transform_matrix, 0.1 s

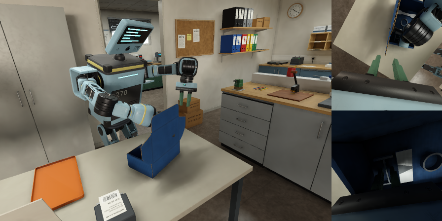R 483 -79 17, 0 0 -100, 6 -100 0, 18. L 564 34 293, 2 -24 -97, -100 -6 -1, 35. Base. Camera 1082 -746 607, -61 71 -35, 77 63 -5
right matrix: 0.998 0.062 0.005 0.483 0.062 -0.998 -0.004 -0.079 0.004 0.005 -1.000 0.017; gripper: 0.018
left matrix: 0.057 -0.998 0.024 0.564 -0.969 -0.061 -0.238 0.034 0.239 -0.010 -0.971 0.293; gripper: 0.035
base: 0.000 0.000 0.000

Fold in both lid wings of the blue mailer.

right matrix: 0.998 0.063 0.005 0.483 0.063 -0.998 -0.005 -0.079 0.005 0.005 -1.000 0.024
left matrix: 0.057 -0.998 0.024 0.564 -0.969 -0.061 -0.238 0.034 0.239 -0.010 -0.971 0.292
